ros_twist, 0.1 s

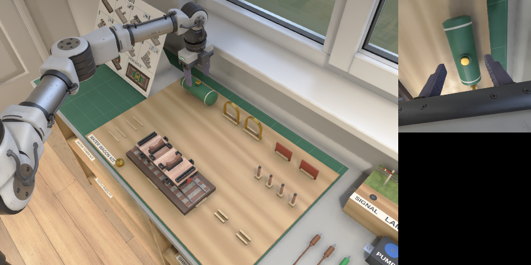R 896 102 102, 0 0 -100, 99 -16 0, 69. Base. Camera 236 -476 817, 49 44 -75, 62 -78 -5

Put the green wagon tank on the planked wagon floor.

twist: {linear: {x: 0.001, y: 0.003, z: -0.075}, angular: {x: 0.00, y: 0.00, z: 0.00}}
gripper: {position: 0.069}
cmd_vel: {linear: {x: 0.000, y: 0.000}, angular: {z: 0.00}}
